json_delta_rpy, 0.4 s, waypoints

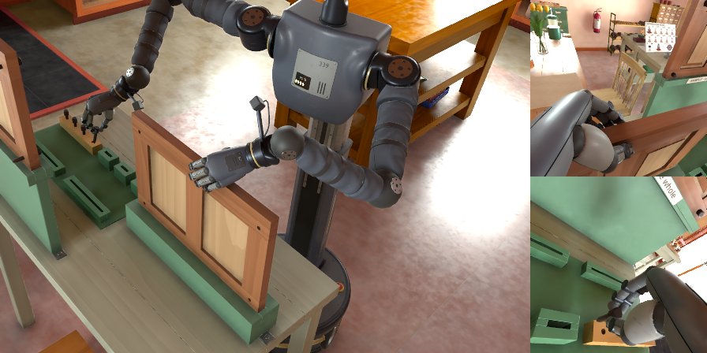R 390 -588 123, 4 -22 -97, 80 -57 17, 8, tips 16 35 124, 24 57 125, 6 59 125, -10 43 56, -22 42 51. L 599 -40 379, -20 -68 -70, -94 33 -6, 18, tips 17 -31 124, 22 -64 126, 5 -63 124, -13 -62 122, -27 -60 109. Base. Camera 1399 510 1194, -69 -33 -65, -51 86 10

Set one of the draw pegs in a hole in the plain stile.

{"right": {"position": {"x": 15.3, "y": 45.6, "z": 15.2}, "rotation": {"roll": -14.4, "pitch": -0.2, "yaw": 9.9}, "grip": 0.00, "thumb": {"thumb_x": 1.7, "thumb_y": 11.9, "thumb_z": -3.9}, "index": {"index_x": -1.4, "index_y": -6.2, "index_z": -2.1}, "middle": {"middle_x": -0.1, "middle_y": -6.9, "middle_z": -2.9}, "ring": {"ring_x": -0.1, "ring_y": 0.3, "ring_z": -0.4}, "little": {"little_x": 0.5, "little_y": -0.2, "little_z": 0.4}}, "left": {"position": {"x": 0.7, "y": -0.5, "z": -2.0}, "rotation": {"roll": 0.2, "pitch": 0.2, "yaw": 0.2}, "grip": 0.04, "thumb": {"thumb_x": 2.8, "thumb_y": -32.1, "thumb_z": -14.0}, "index": {"index_x": -1.9, "index_y": 18.6, "index_z": -6.4}, "middle": {"middle_x": 0.2, "middle_y": 8.4, "middle_z": -3.6}, "ring": {"ring_x": 0.7, "ring_y": 4.7, "ring_z": -1.9}, "little": {"little_x": 0.2, "little_y": 1.7, "little_z": -0.5}}}
